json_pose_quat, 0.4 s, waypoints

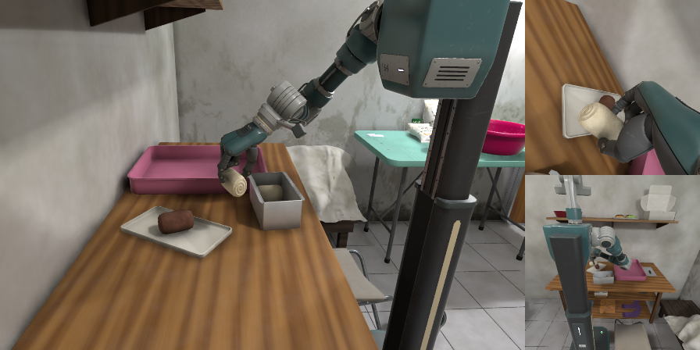R 457 -11 159, 18 -17 -97, 92 39 10, 23, tips 15 21 124, 15 72 125, 6 45 63, -10 43 56, -22 42 51. Base. Camera 474 762 476, -11 -92 -37, -99 10 3
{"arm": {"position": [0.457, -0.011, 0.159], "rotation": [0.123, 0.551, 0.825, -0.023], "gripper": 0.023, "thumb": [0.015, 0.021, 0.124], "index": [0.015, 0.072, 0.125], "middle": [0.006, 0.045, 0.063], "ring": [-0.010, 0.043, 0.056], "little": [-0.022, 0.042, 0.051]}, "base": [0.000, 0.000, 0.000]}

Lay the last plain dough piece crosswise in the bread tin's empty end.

{"arm": {"position": [0.419, -0.030, 0.164], "rotation": [0.132, 0.391, 0.911, 0.027], "gripper": 0.008, "thumb": [0.015, 0.029, 0.123], "index": [0.016, 0.063, 0.123], "little": [-0.021, 0.041, 0.051]}}
